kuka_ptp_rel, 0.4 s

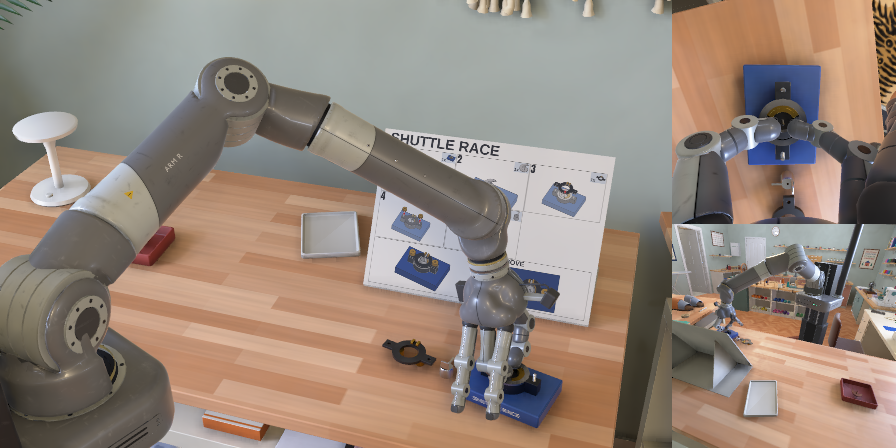R joints -16 68 -55 87 38 55 107, 648 -233 55, 1 -28 -96, -99 -13 2, 6, tips 0 -16 158, 30 117 163, 0 14 161, -30 116 164. Torso joints 907. Base. Camera -292 -786 1013, 60 59 -54, 69 -73 -3

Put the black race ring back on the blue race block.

PTP_REL {A1 -0.22, A2 -0.65, A3 -0.46, A4 0.10, A5 -0.68, A6 0.69, A7 -0.07}
GRIP(6.7)
SET_index({index_x 0.0, index_y 2.9, index_z -2.5})
SET_ring({ring_x 0.0, ring_y 3.7, ring_z -2.9})
